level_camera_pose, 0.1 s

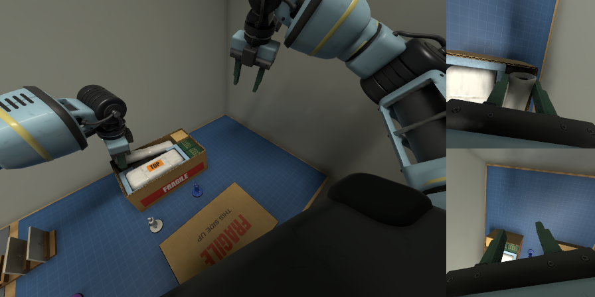R 71 189 463, -8 97 23, 89 18 -42, 54. L -340 378 318, -29 96 1, -62 -19 76, 42. Base. Head -26 46. Camera 505, 0 72 70, 100 0 0
R518547366492597523589518458054 L415594329471596501438481576042 B500500500 E500500

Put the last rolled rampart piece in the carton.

L415595329471596500438481577032
